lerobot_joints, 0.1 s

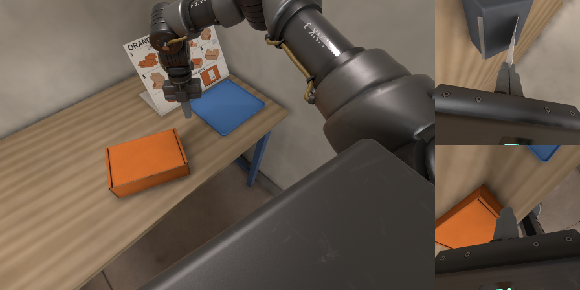R joints 101 16 -127 73 -64 29 -2, 583 -216 163, -17 3 -98, -51 -86 6, 0. L joints 38 87 -73 106 -3 -13 22, 517 544 149, 78 -11 -61, 60 37 71, 0. Torso joints 803. Base. Camera 111 -38 688, 49 -30 -82, -53 -85 0
{"right_j1.pos": 101.2, "right_j2.pos": 15.9, "right_j3.pos": -127.5, "right_j4.pos": 73.2, "right_j5.pos": -63.5, "right_j6.pos": 29.2, "right_j7.pos": -1.5, "right_grip.pos": 0, "left_j1.pos": 38.0, "left_j2.pos": 86.8, "left_j3.pos": -73.0, "left_j4.pos": 105.7, "left_j5.pos": -3.2, "left_j6.pos": -12.7, "left_j7.pos": 21.8, "left_grip.pos": 0, "t1.pos": 803.0, "forward.pos": 0.0, "left.pos": 0.0, "turn_left.pos": 0.0}

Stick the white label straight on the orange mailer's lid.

{"right_j1.pos": 101.2, "right_j2.pos": 16.0, "right_j3.pos": -127.5, "right_j4.pos": 73.4, "right_j5.pos": -63.5, "right_j6.pos": 29.1, "right_j7.pos": -1.5, "right_grip.pos": 0, "left_j1.pos": 40.6, "left_j2.pos": 88.7, "left_j3.pos": -70.4, "left_j4.pos": 107.5, "left_j5.pos": -8.4, "left_j6.pos": -12.3, "left_j7.pos": 24.0, "left_grip.pos": 0, "t1.pos": 803.0, "forward.pos": 0.1, "left.pos": 0.0, "turn_left.pos": 0.0}
